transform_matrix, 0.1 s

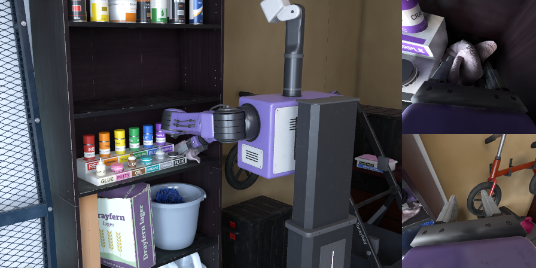R 462 -209 953, 99 -17 0, -17 -99 0, 55. L 678 44 902, 82 22 -53, 26 -97 0, 69. Base. Camera -1060 1059 1422, 83 -52 -22, -53 -85 0
right matrix: 0.000 -0.169 0.986 0.462 0.000 -0.986 -0.169 -0.209 1.000 0.000 0.000 0.953; gripper: 0.055
left matrix: 0.510 0.260 0.820 0.678 0.136 -0.966 0.221 0.044 0.850 -0.002 -0.527 0.902; gripper: 0.069
base: 0.000 0.000 0.000

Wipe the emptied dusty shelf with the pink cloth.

left matrix: 0.505 0.255 0.824 0.678 0.132 -0.967 0.218 0.044 0.853 -0.002 -0.522 0.910; gripper: 0.075
base: 0.000 0.000 -0.001
